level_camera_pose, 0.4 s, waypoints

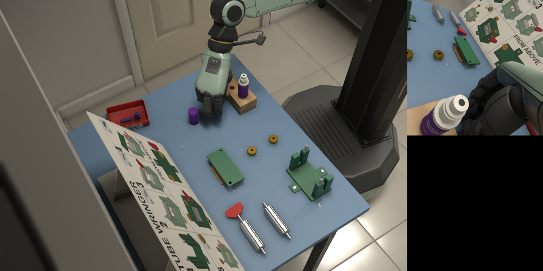R 0 999 771, 0 100 0, -37 0 -93, 20, tips 20 35 148, 31 73 149, 9 74 149, -13 50 70. Base. Camera 1036, -3 83 56, 100 4 0
R500750443500600500463500407020t500500500i500500500m500500500r500500500 B500500500

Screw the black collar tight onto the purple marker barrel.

R500735441495600500494500400004t502518495i498491497m499491497r500501498
